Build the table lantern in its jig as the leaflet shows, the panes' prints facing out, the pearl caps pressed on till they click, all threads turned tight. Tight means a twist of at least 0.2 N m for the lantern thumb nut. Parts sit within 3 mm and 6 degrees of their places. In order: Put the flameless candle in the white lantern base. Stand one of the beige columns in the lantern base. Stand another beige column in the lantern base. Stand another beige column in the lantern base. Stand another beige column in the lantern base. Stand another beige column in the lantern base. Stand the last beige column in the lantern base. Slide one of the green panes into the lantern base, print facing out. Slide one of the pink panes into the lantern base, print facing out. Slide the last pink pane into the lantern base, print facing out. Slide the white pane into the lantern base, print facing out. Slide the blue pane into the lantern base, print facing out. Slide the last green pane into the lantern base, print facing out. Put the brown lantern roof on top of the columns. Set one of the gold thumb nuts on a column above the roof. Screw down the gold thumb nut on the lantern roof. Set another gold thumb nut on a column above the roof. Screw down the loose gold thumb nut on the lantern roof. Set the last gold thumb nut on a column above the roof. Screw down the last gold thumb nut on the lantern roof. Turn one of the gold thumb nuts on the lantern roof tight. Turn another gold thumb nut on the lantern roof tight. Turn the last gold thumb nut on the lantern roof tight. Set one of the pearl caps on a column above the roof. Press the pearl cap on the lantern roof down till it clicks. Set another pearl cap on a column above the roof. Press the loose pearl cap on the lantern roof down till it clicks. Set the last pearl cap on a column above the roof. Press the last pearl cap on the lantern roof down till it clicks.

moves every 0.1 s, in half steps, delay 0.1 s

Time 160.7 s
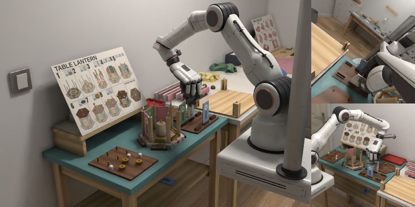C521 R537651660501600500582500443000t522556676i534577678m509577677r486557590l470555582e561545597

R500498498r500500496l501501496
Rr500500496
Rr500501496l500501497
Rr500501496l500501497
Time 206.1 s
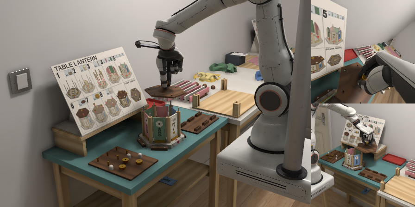C521 R507622638500600501513499599012t521552676i533584678m508586678r486558585l470554580e586516551

R481494396496502500500
R482504407
R488522439
R496536472
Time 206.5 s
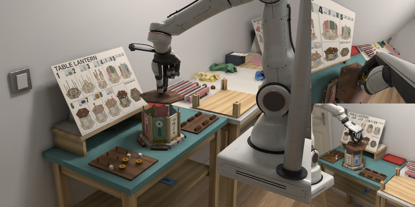C521 R502622615500600501514499599012t521552676i533583678m508586678r486558585l470554580e590516546

R501528492
hold
hold
hold
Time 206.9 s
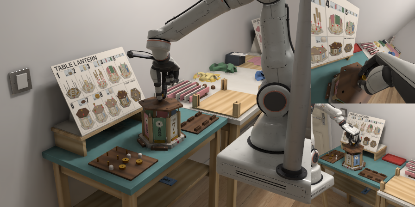C521 R502627613500600500514500599012t521552676i533584678m508586678r486558585l470554580e589516546

hold
hold
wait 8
R500500500502496498500
R498504498508490495500
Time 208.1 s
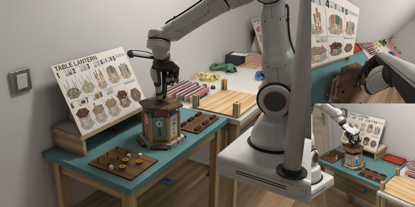C521 R502627613500600500514500599012t521552676i533584678m508586678r486558585l470554580e589516547

R498506496509488493500
R500506496
R502504500502498500500
R502504500
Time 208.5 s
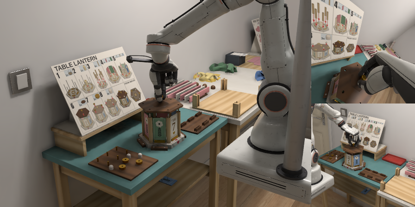C521 R502629613504600504507495600012t521552676i533584678m508586678r486558585l470554580e587516547

R502504500
R502508500
R502508500
R502508500
